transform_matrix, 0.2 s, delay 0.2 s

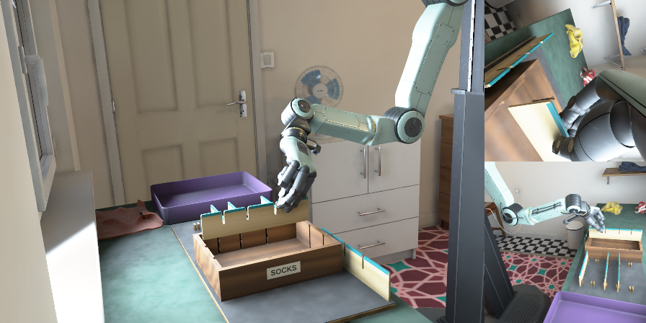R 664 133 155, 57 8 -82, -5 100 6, 0, tips 20 47 148, 31 65 150, 8 65 150, -14 51 68. Base. Camera 1082 1130 525, -29 -93 -23, -95 32 -7
matrix: -0.823 -0.048 0.566 0.664 -0.006 0.997 0.075 0.133 -0.568 0.059 -0.821 0.155; gripper: 0.000; thumb: 0.020 0.047 0.148; index: 0.031 0.065 0.150; middle: 0.008 0.065 0.150; ring: -0.014 0.051 0.068
base: 0.000 0.000 0.000

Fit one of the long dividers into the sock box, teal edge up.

matrix: -0.821 -0.051 0.569 0.663 -0.006 0.997 0.081 0.135 -0.571 0.063 -0.818 0.148; thumb: 0.022 0.062 0.143; index: 0.029 0.058 0.148; middle: 0.007 0.058 0.147
